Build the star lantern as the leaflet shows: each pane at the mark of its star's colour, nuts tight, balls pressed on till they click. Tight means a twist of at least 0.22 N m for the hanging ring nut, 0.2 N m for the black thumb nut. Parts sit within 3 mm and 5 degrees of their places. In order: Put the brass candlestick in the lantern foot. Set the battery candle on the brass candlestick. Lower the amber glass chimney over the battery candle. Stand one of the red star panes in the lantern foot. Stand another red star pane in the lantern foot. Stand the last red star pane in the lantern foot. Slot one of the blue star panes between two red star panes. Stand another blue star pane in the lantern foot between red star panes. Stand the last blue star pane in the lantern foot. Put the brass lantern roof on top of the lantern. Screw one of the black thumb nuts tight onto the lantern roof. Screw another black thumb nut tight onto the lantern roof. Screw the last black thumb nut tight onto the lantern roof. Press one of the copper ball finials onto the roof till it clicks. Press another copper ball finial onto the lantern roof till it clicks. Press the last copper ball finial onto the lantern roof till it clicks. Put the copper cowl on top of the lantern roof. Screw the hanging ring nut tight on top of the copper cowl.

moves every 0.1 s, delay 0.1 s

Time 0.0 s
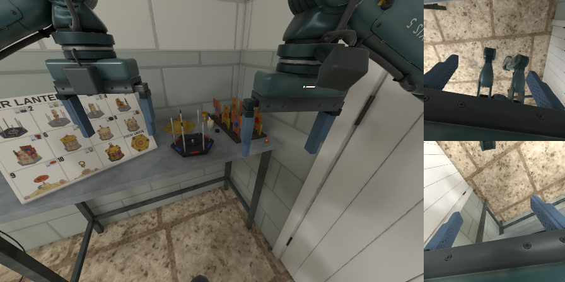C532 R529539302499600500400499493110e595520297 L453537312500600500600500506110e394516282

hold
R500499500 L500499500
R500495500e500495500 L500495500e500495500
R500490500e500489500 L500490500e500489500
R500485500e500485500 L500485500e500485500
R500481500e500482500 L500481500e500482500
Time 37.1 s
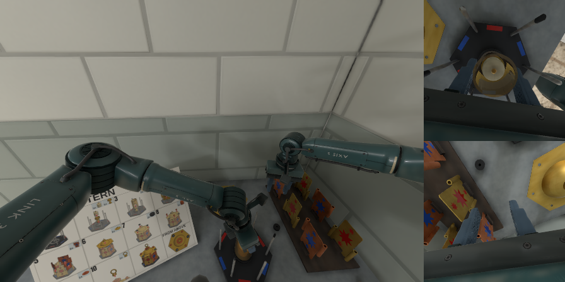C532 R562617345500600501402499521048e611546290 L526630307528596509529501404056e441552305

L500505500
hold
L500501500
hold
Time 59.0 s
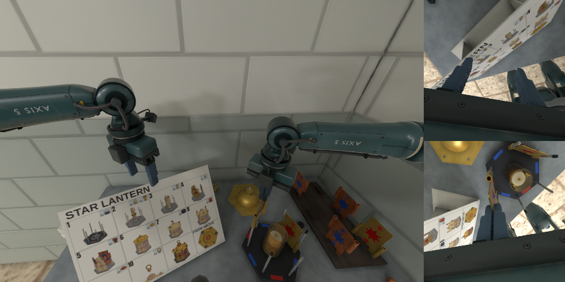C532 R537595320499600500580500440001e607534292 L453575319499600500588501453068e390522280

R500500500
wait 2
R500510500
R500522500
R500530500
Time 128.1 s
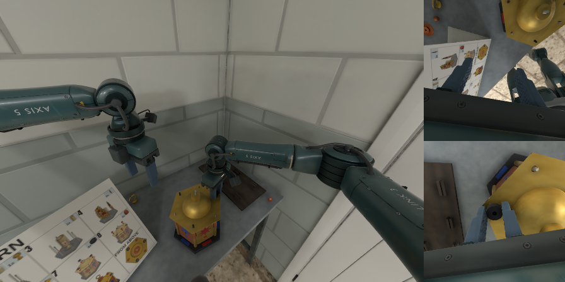C532 R503619341499600499439499421025e572557310 L453575319499600500588501453068e390522281

R500501500500549500500
R500501500500559499500
R500501500500559499500
R500501500500559500500
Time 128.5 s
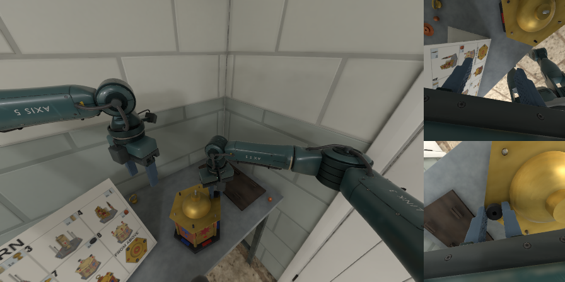C532 R503619341500600499403499478025e572558310 L453575319499600500588501453068e390522281

R501501500500559500500
R501500500500559500500
R501500500500559500500
R501500500500559499500
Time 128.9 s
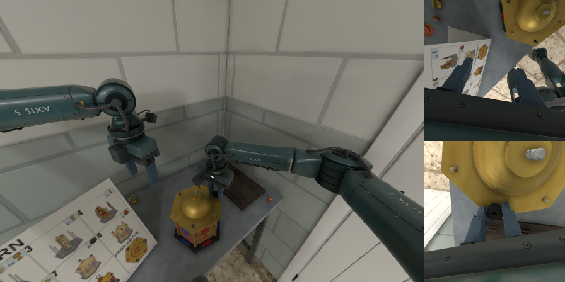C532 R503619341499600500421499561025e572559310 L453575319499600500588501453068e390522280

R501500500499559499500
R501500500499559500500
R502500500500559500500
R502500499500560499500
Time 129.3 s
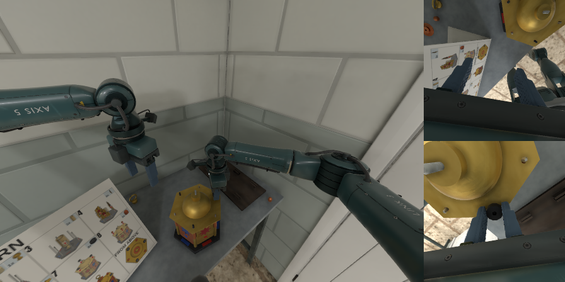C532 R503619341499600499496501600025e571562309 L453575319499600500588501453068e390522280

R502500499499560499500
R501500499499559500500
R499500500500558500500
R500500500500559499500
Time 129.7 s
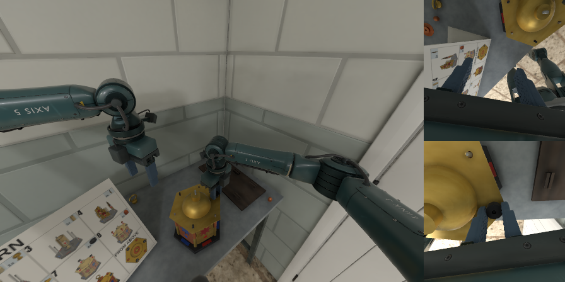C532 R503619341499600499576501566023e572564309 L453575319499600500588501453068e390522281

R500500500500559500493
R500500500500559500500
R500500501500559500500
R500500501500560500500
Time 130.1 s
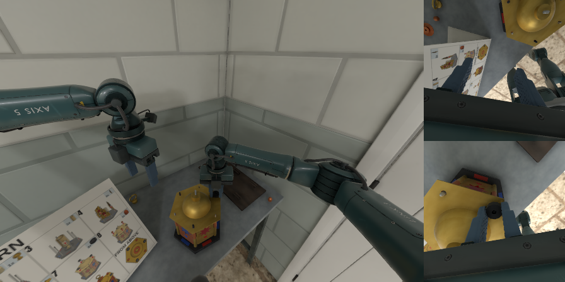C532 R503619341499600500599501484023e571567308 L453575319499600500588501453068e390522280

R500500501499559500500
R501500501499559500500
R501500500500559499500
R501500500500559499500
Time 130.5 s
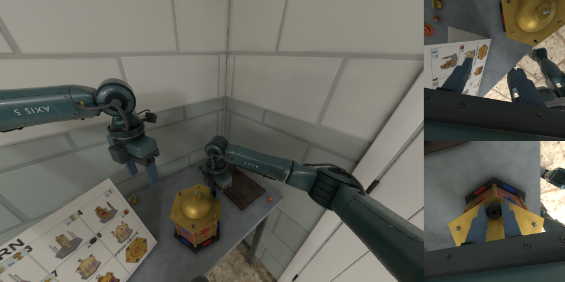C532 R503619341499600499549500413023e570571307 L453575319499600500588501453068e390522281

R501500500500551500514
R501500500500510500507
R500500499500466500500
R500500500500445500500
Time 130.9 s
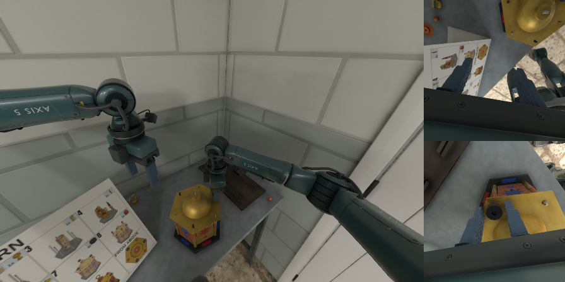C532 R503619341499600500513500401030e570573306 L453575319499600500588501453068e389522281

R500500500500441500500
R500500500500441500500
R500500500500440500500
R500500500500440500500
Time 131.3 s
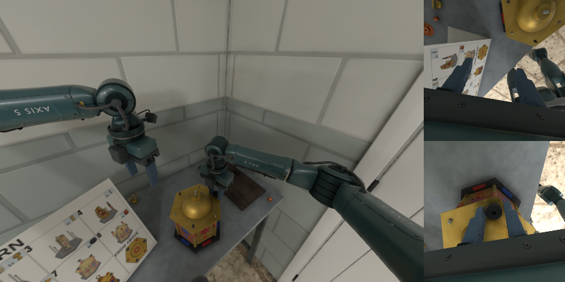C532 R503619341499600499585500447030e571569307 L453575319499600500588501453068e389522281

R500500500500441500500
R500500500500440500500
R500500500500440500500
R500500500500441501500
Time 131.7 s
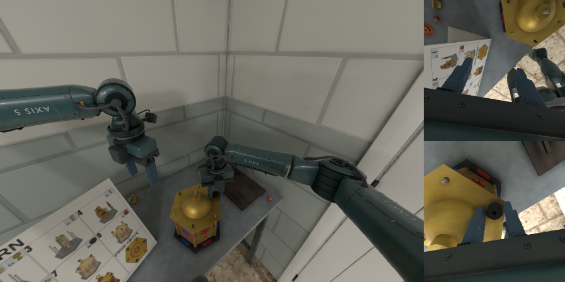C532 R503619341500600499594501534030e571566308 L453575319499600500588501453068e390522281

R500500500500441501500
R500500500500440500500
R501499500500441500500
R500500500500440500500
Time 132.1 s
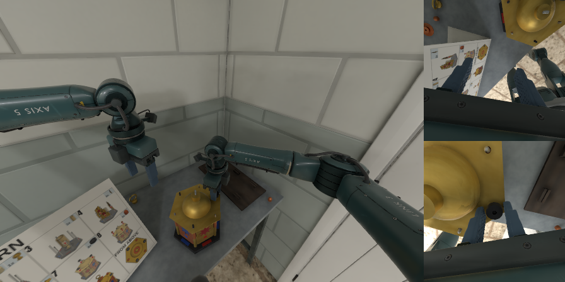C532 R503619341500600499533501594030e571563309 L453575319499600500588501453068e389522281

R500500500500441501500
R500500500500441501500
R501500500500440500500
R500500500500441500500
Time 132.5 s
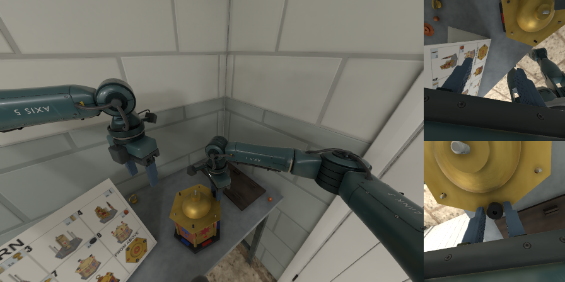C532 R503619341499600500448500585030e572560310 L453575319499600500588501453068e390522281

R499500500500441500500
R500500500500440500500
R500500499500440500500
R500500499500440501500
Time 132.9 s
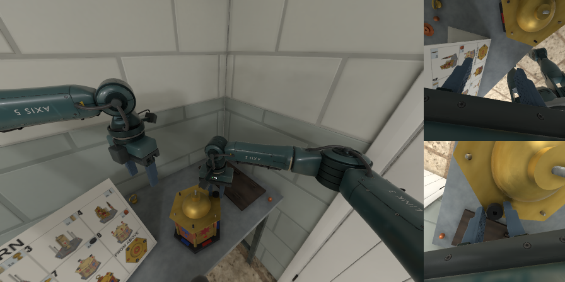C532 R503619341500600500401500512030e571558310 L453575319499600500588501453068e390522281

R500500500500441501500
R501500501500441500500
R500500500500445500500
R500500500500465500500
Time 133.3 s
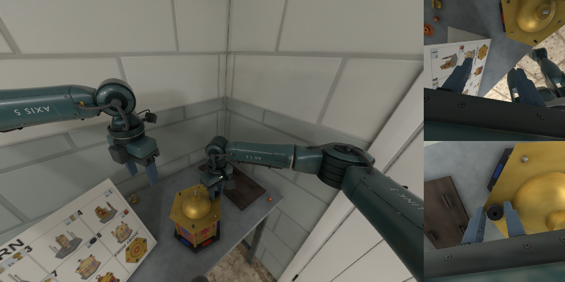C532 R503619341499600500427499431030e572556310 L453575319499600500588501453068e390522281

R500500500
R500500500500498500500
hold
hold
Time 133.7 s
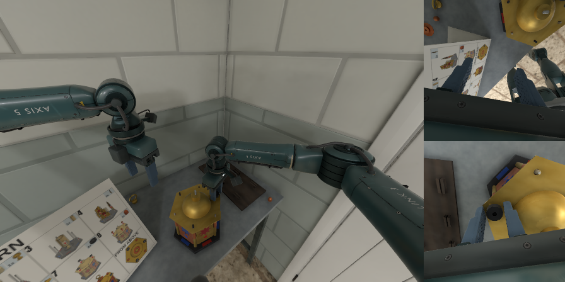C532 R503619341499600499443499418030e572556310 L453575319499600500588501453068e390522281

R500500500500525500488
R500500500500550499500
R500500500500559499500
R500500500500560500500
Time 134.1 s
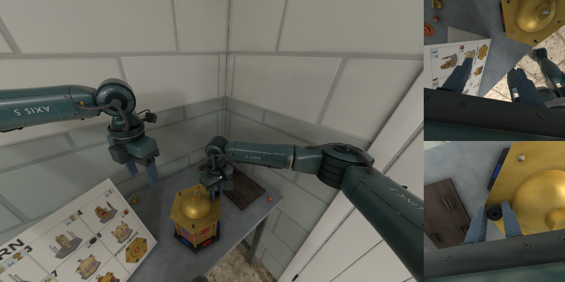C532 R503619341500600499412499452024e572556310 L453575319499600500588501453068e390522281

R500500500500560500500
R501500501500560500491
R501500501500559500500
R501500500500560499500
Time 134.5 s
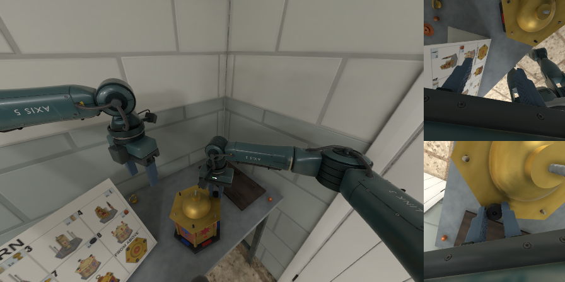C532 R503619341499600500408499538023e572558310 L453575319499600500588501453068e390522280

R501500500500560499500
R501500500500560500500
R501500500499560500500
R501500499499560500500
